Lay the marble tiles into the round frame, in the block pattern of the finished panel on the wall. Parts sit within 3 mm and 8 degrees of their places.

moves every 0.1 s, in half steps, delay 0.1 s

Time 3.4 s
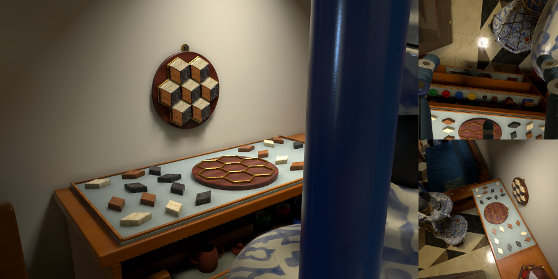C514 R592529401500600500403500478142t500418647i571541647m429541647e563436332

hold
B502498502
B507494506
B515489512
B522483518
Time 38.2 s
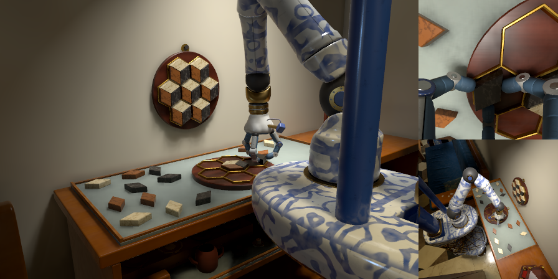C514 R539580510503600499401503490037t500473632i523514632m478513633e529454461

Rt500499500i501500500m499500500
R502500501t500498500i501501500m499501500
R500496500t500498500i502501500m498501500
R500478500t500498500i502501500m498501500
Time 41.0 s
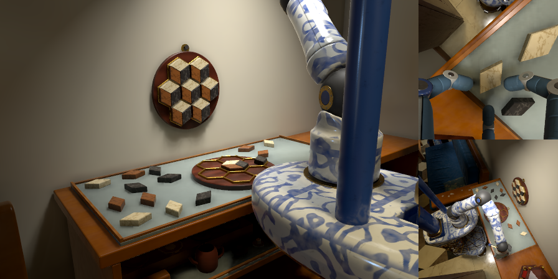C514 R609577531500600500417500556047t500469633i527516633m472516633e559465490

R498500499
R498502499
R494516498500504500500
R492530494500506500500
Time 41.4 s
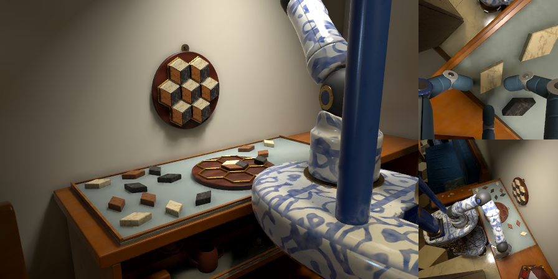C514 R609577531500600500417500556047t500469633i527516633m472516633e559465490

R493532495
R497526497500502500500
R498518499
R500512500
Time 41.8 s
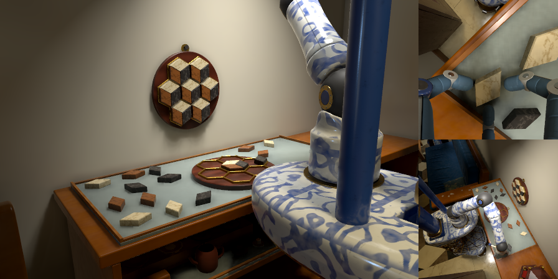C514 R607584530500600500419500559047t500469633i527516633m472516633e559468492

R500506500
hold
hold
Rt500504500i496497500m504498500
hold
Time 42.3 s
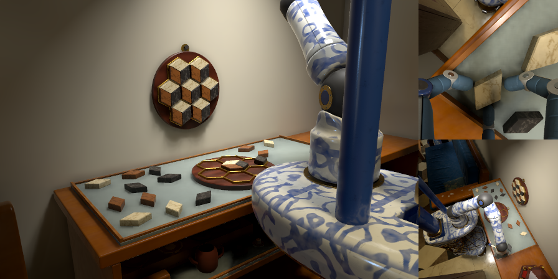C514 R607585530500600500419500559047t500469633i527516633m473516633e559469493

Ri496497500
Rt500506500i496498500m505497500
Rt500502499i499500499m501499499
Rt500503498i497498498m504497497
Rt500503497i495497497m505496496
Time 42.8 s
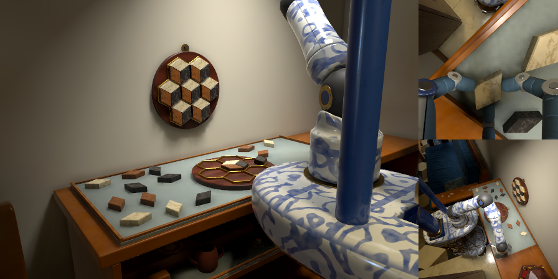C514 R607585530500600500419500559038t500473633i523514633m476515634e559469493

Rt500504498m505496497
R500496500i496497498
R500490500
R498478499
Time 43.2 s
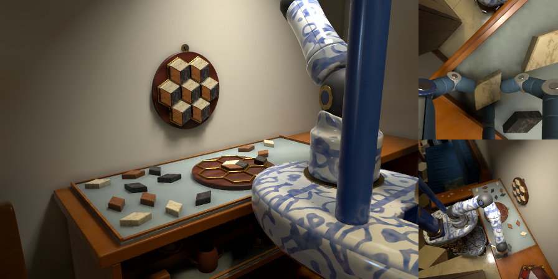C514 R607584531500600500419500559037t500473632i522513632m477514632e559469493

R493464497
R479456493500502500500
R458454491500506500500e462472467
R434462486500508500500
